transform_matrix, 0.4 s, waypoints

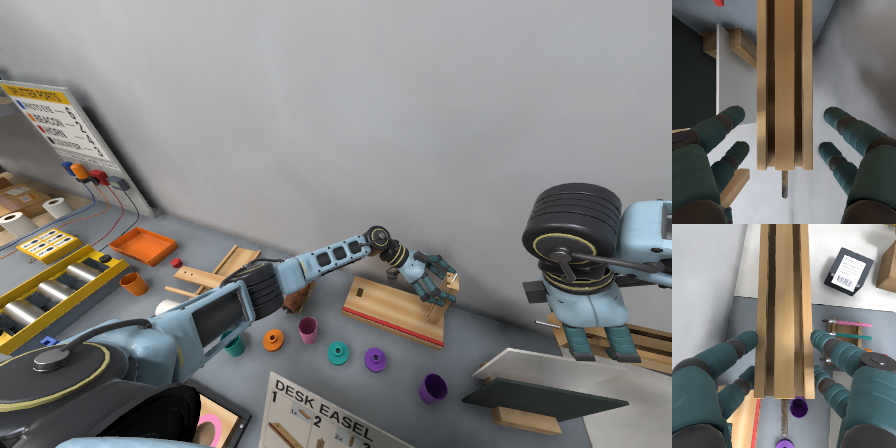R 400 -258 362, 7 -57 -82, -99 -12 0, 41, tips 19 -28 130, 19 29 131, -19 29 131, -19 -29 131. L 544 -114 190, 1 -91 -42, 100 0 1, 67, tips 18 42 131, 19 -41 131, -19 -41 131, -19 41 131. Base. Head 22 41. Camera 133 29 700, 70 28 -66, 37 -93 0
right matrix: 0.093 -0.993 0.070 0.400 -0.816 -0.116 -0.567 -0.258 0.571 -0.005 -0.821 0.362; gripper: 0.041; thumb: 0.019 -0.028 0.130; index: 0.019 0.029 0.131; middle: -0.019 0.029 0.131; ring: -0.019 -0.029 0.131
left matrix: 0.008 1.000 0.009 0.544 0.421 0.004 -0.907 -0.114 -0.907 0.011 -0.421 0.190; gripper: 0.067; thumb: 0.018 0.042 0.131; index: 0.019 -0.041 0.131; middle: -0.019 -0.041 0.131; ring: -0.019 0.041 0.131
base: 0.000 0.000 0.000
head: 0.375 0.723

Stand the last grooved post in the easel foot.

right matrix: 0.093 -0.993 0.070 0.400 -0.813 -0.116 -0.570 -0.258 0.574 -0.004 -0.819 0.362; gripper: 0.026; thumb: 0.019 -0.007 0.123; index: 0.019 -0.006 0.116; middle: -0.019 -0.006 0.117; ring: -0.019 0.005 0.117
left matrix: 0.007 1.000 0.011 0.537 0.423 0.008 -0.906 -0.046 -0.906 0.011 -0.423 0.238; gripper: 0.068; index: 0.019 -0.042 0.131; middle: -0.019 -0.042 0.131; ring: -0.019 0.042 0.131
